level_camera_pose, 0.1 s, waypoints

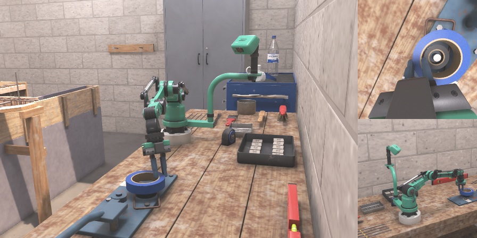R -64 380 919, 13 94 -32, -92 0 -39, 16. Camera 446, -1 23 97, 100 2 0
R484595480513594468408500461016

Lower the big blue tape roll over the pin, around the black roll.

R484599480513594468407500462000
